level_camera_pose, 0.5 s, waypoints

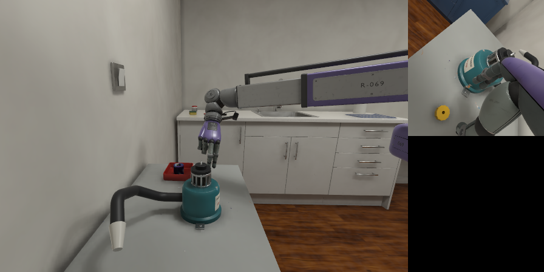R 31 246 668, -10 99 5, -6 4 -100, 70, tips 15 5 122, 24 90 123, 6 90 123, -8 32 78, -18 32 70. Base. Camera 361, 0 23 97, 100 -1 0
R508562417490599505494504400070t500500500i500500500m500500500r500500500l500500500 B500500500

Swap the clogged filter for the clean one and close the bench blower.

R508576420500600505496505400070t500501500m500499500r500500499l500499500
